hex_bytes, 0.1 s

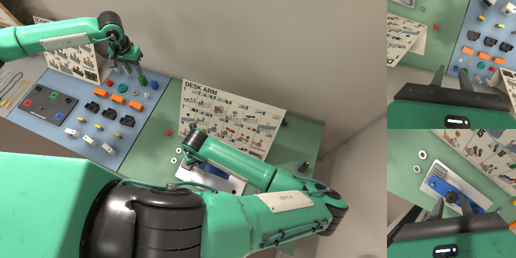R -66 844 252, -1 100 0, 94 1 34, 40. L -310 647 572, 0 100 0, -95 0 30, 37. Base. Camera 968, -10 90 42, 99 11 0

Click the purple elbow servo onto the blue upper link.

7EB8427AC8047FB7B3A38800800800800800800AAF800800800
